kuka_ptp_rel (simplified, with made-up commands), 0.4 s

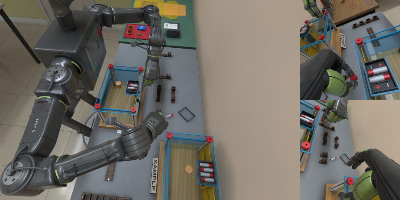R joints 84 86 -71 109 122 -71 -43, 392 -325 311, 4 9 -100, 42 90 9, 64, tips 15 7 124, 23 86 125, 7 86 125, -10 40 66, -21 39 60. L joints 81 28 -79 114 95 -62 9, 334 -46 242, -25 -2 -97, -19 98 3, 2, tips 15 -35 124, 16 -58 125, 7 -45 62, -10 -42 56, -22 -42 51. Torso joints 448. Base. Camera 393 -574 892, -3 55 -83, 100 9 3

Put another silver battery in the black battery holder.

R: PTP_REL {A1 -0.01, A2 -0.09, A3 -0.01, A4 0.01, A5 -0.08, A6 0.03, A7 0.08}
L: PTP_REL {A1 0.06, A2 -4.98, A3 0.07, A4 4.42, A5 3.52, A6 0.83, A7 -0.04}
L: GRIP(0.0)
